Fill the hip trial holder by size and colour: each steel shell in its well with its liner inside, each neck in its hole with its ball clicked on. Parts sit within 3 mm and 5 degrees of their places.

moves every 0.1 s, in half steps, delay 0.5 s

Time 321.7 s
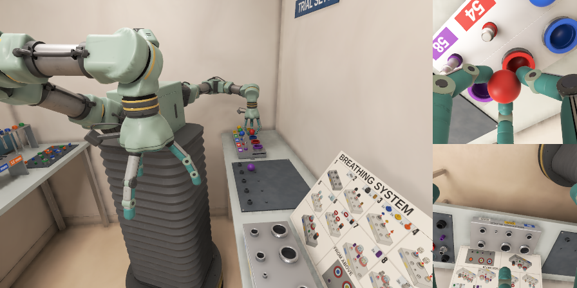C523 R465561349500600500531500595142t500418647i571541647m429541647e395501355 L544616571501600500514500599030t500522646i520488646m479489646e490552615

hold
L498498501
hold
L498500501
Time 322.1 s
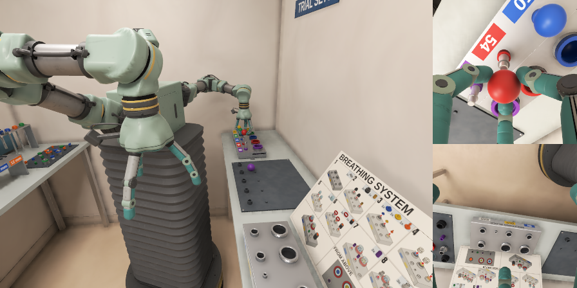C523 R465561349500600500531500595142t500418647i571541647m429541647e395501355 L534617572500600500531500595030t500522646i520488646m479489646e482549618

L498504504
L498508504m517506493
L498514504
L498516501
L498516501
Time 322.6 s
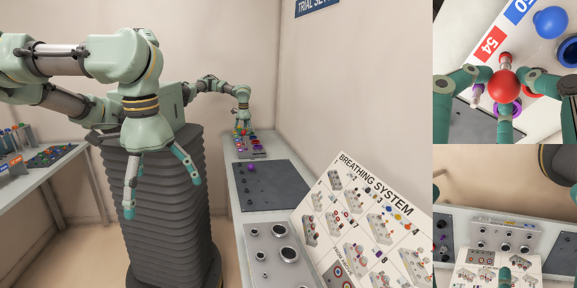C523 R465561349500600500531500595142t500418647i571541647m429541647e395501355 L533617572500600500531500595030t500522646i520488646m479489646e481548619

L497510499
hold
hold
hold
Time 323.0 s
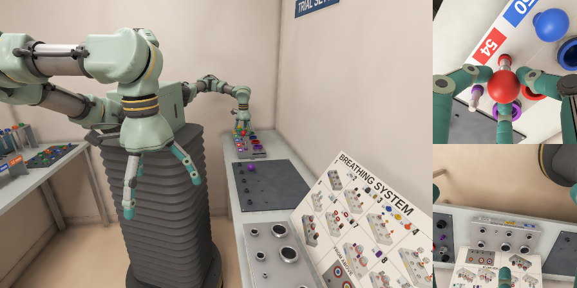C523 R465561349500600500531500595142t500418647i571541647m429541647e395501355 L533619573500600500531500595030t500522646i520488646m480488646e481548619

L498498501t500494498i490505496m510504496
Lt500499500i498501500m502501500
Lt500501500i501499500m499499500
Lt500502500i502499500m498499500
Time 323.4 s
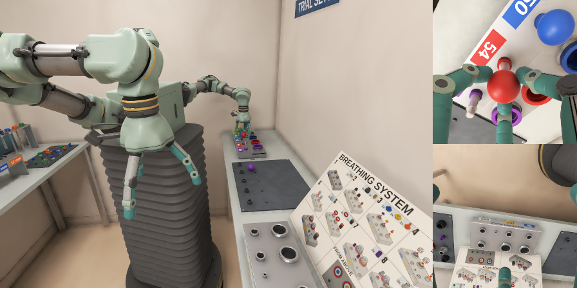C523 R465561349500600500531500595142t500418647i571541647m429541647e395501355 L533621573500600500531500595030t500522646i520488647m480488646e481549619

Lt500504499i502498499m497498499
Lt500504500i503498500m497498500
Li503498500m498499500
Lt500502500i502499500
Lt500502500m499500500
